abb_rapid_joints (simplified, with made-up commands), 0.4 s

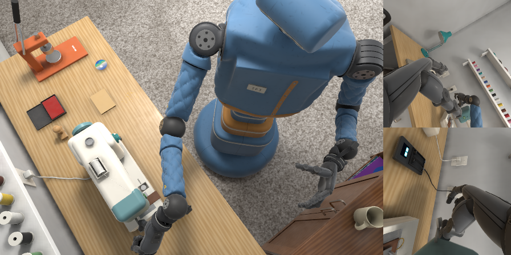R joints 56 16 -21 73 -13 -81 -12, 704 -375 178, 4 -69 -72, 99 9 -4, 27, tips 16 17 107, 27 77 109, 6 44 75, -13 40 67. L joints 2 20 -7 134 52 -33 76, 467 115 293, 26 -95 17, -97 -25 7, 96, tips 17 13 122, 29 -106 124, 6 -107 125, -18 -107 121. Torso joints 326. Camera 645 -211 1180, -33 -5 -94, -15 99 0
T_ROB_R: MoveAbsJ [56.3,15.5,-20.9,72.7,-12.5,-80.9,-11.9], v10, fine, tool0;
T_ROB_R: g_MoveTo 27.4;
T_ROB_R: Set_thumb [16.2,16.5,107.4];
T_ROB_R: Set_index [26.7,77.1,109.4];
T_ROB_R: Set_middle [5.6,43.7,74.6];
T_ROB_R: Set_ring [-13.1,40.0,67.0];
T_ROB_L: MoveAbsJ [2.2,20.1,-6.6,134.4,52.1,-32.6,76.0], v10, fine, tool0;
T_ROB_L: g_MoveTo 96.0;
T_ROB_L: Set_thumb [16.8,12.6,122.0];
T_ROB_L: Set_index [29.1,-105.9,123.5];
T_ROB_L: Set_middle [5.6,-106.9,124.6];
T_ROB_L: Set_ring [-18.0,-107.0,121.0];
Set_torso [325.9];

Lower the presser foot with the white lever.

T_ROB_R: MoveAbsJ [54.5,15.6,-21.1,72.2,-13.0,-78.9,-10.8], v50, fine, tool0;
T_ROB_R: g_MoveTo 28.6;
T_ROB_R: Set_thumb [18.3,14.9,108.3];
T_ROB_R: Set_index [26.5,77.1,109.4];
T_ROB_R: Set_middle [5.6,43.8,74.2];
T_ROB_R: Set_ring [-13.2,40.0,66.7];
T_ROB_L: MoveAbsJ [2.3,20.0,-6.7,134.4,52.0,-32.7,76.1], v10, fine, tool0;
